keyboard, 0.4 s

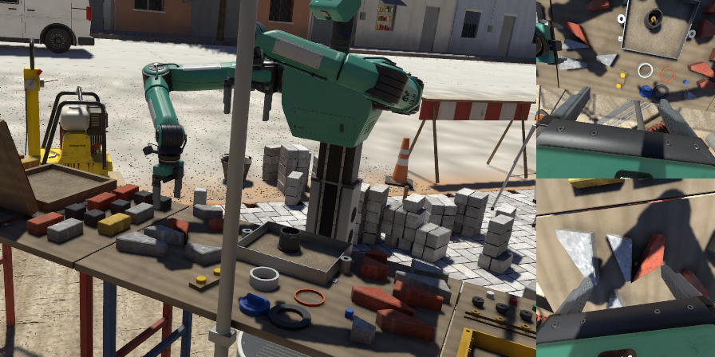R -264 607 1627, 0 100 0, 38 0 93, 110. L -34 279 1482, 0 100 0, 90 0 -44, 110. Base. Camera 748, 3 30 95, 100 -9 0

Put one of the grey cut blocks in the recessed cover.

R> f8 x40 L> d9 f7 q1 x40
